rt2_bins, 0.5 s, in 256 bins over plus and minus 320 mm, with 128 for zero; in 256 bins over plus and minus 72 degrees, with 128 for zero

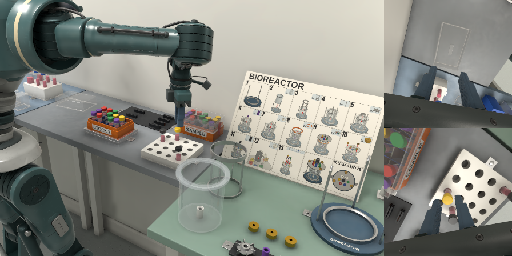R 403 -350 98, 0 1 -100, -71 -70 -1, 25. L 467 216 202, 0 0 -100, -99 -16 0, 40. Base. Camera -475 -871 578, 79 42 -44, 49 -87 5

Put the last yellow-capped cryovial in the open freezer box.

0 129 128 119 128 128 128 220 128 128 128 128 128 128 163 128 128 128
